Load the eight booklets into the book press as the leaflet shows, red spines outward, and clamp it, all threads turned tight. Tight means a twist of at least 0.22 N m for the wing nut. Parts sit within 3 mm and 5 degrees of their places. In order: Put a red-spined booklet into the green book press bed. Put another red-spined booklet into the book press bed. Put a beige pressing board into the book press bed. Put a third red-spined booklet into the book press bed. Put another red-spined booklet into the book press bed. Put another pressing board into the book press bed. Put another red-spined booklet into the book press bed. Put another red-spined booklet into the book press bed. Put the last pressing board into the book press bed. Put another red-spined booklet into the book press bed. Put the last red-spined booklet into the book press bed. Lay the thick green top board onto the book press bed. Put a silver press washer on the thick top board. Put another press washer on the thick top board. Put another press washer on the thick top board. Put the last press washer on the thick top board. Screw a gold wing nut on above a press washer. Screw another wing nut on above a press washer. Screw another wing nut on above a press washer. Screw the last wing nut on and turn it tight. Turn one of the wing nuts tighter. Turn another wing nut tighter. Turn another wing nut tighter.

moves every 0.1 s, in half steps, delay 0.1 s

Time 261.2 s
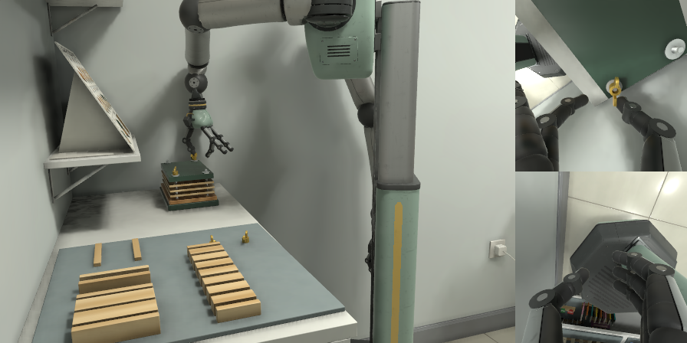C512 R609683633500600500556500417032t500475645i523523646m500524647r477523646e602538652 L451563628500600500407500538037t500530646i523398630m500475647r477397629e464461562

L514498452t500496499
L491498450t500495499
L468500463500500500500t500495499
L453500479t500497499
L453500504
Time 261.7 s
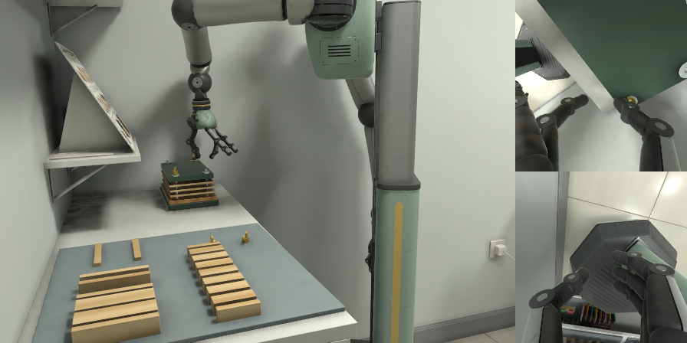C512 R609683633500600500556500417032t500475645i523523646m500524647r477523646e602538652 L453563618500600500408500538033t500525645i523398630m500475647r477397629e460460553

L463500528
L487500542t500503501
L509498546t500504501
L530498533t500505501
L546498518
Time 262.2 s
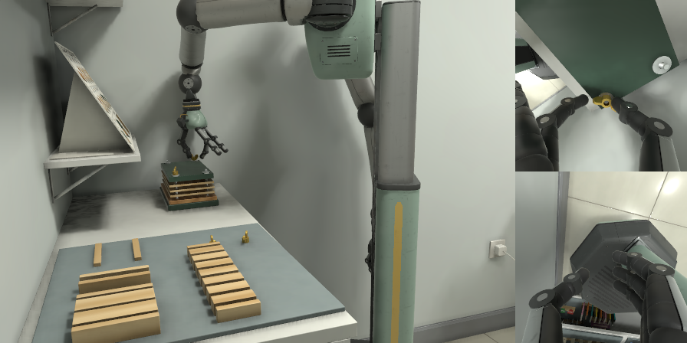C512 R609683633500600500556500417032t500475645i523523646m500524647r477523646e602538652 L446564625500600500407500538032t500524644i523398630m500475647r477397629e463461561

L549498493t500502500
L542498471
L522500454t500498500
L501500450t500496500e484490460
L477500457t500495499
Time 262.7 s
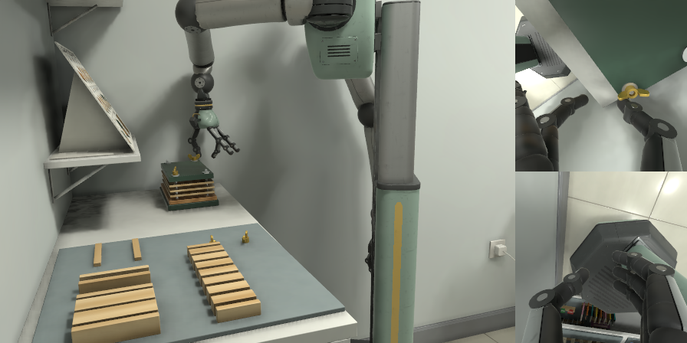C512 R609683633500600500556500417032t500475645i523523646m500524647r477523646e602538652 L455564623500600500408500538038t500531645i523398630m500475647r477397629e462461557

L459500471t500496499
L453500497
L457500519
L478500538t500502501
L499498546t500503501
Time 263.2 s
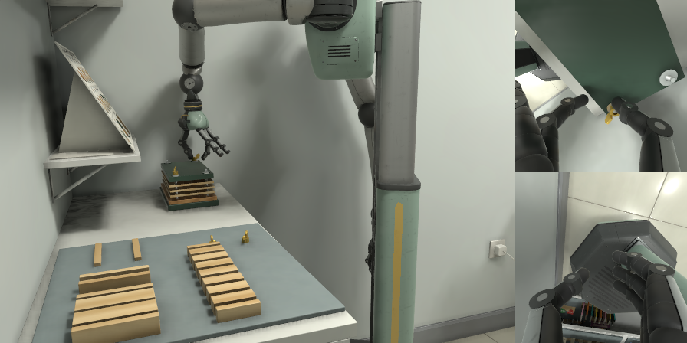C512 R609683633500600500556500417032t500475645i523523646m500524647r477523646e602538652 L447564619500600500408500538031t500523644i523398630m500475647r477397629e461460555

L524498539
L540498526t500503501
L549498503t500502501
L547498479
L530498460
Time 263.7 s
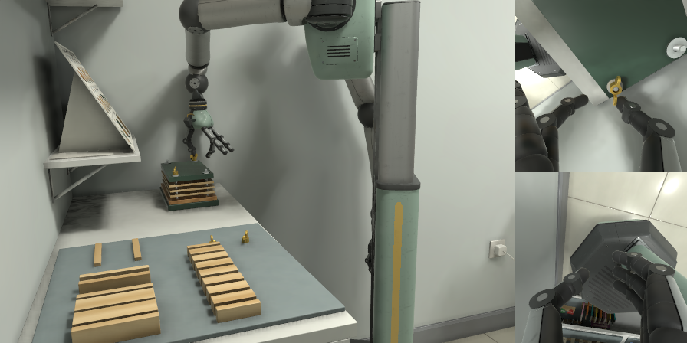C512 R609683633500600500556500417032t500475645i523523646m500524647r477523646e602538652 L452564628500600500407500538037t500529646i523398630m500475647r477397629e464461562

L512500452t500496499
L489500453t500494498
L473500459t500494498
L476500471t500496499
L488500486
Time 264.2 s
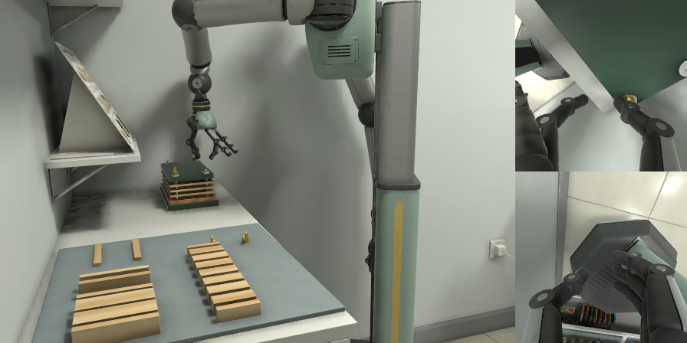C512 R609683633500600500556500417032t500475645i523523646m500524647r477523646e602538652 L453564619500600500408500539032t500525644i523398630m500475647r477397629e460460553

Lt500502501
hold
Lt500501501m500502500
L505498496t500500501m500505500
L508494496t500496499i500500499m500510497r500501501
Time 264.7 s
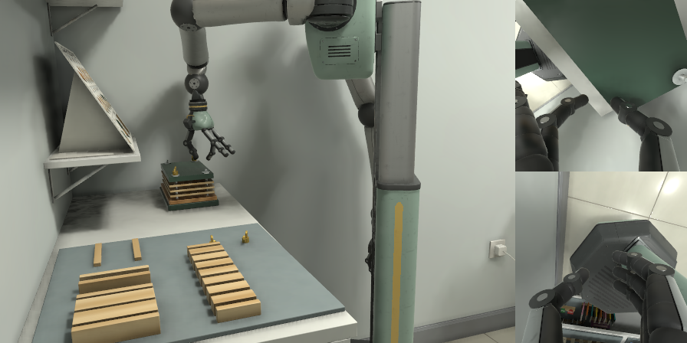C512 R609683633500600500556500417032t500475645i523523646m500524647r477523646e602538652 L452564617500600500408500538029t500522644i523398630m500475647r477397629e460460552

L507484497t500487496i500503502m500521492r500504503
L502470497t500481493i500506505m500527488r500507506
L505460489t500503502i500496497m500495503r500499499
L511460474500498500500t500509503i500495496
L520472433500496500500i500495496
